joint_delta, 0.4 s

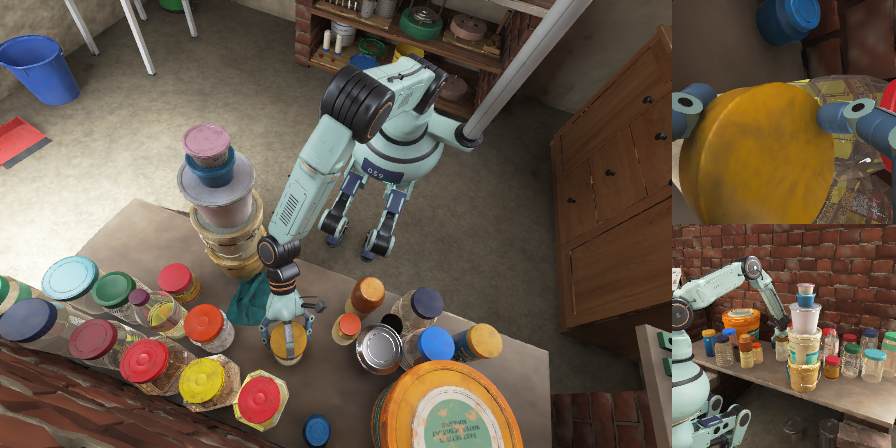R joints 15 49 90 104 37 -81, 658 -39 169, 62 41 -67, 76 -53 37, 75, tips 0 -54 146, 26 16 145, -45 26 146. Torso joints 65. Base. Camera 765 11 977, -51 -8 -86, -37 92 13

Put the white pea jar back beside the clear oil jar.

R500507499508502490485t499526496i491492496m528471490 B500500500
